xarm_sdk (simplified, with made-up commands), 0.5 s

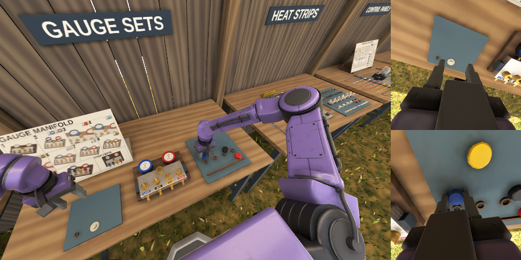R 481 -238 16, 0 0 -100, 3 -100 0, 35. L 427 305 143, 0 0 -100, 19 -98 0, 50. Base. Camera 124 -32 643, 64 -28 -72, -40 -92 0
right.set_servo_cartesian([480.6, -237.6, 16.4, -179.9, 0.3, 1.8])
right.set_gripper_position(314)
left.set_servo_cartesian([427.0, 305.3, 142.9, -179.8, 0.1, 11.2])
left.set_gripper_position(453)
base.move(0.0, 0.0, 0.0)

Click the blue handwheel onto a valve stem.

right.set_servo_cartesian([476.2, -215.3, 89.8, -179.9, 0.3, 1.7])
right.set_gripper_position(0)
left.set_servo_cartesian([427.0, 305.2, 142.9, -179.8, 0.1, 11.2])
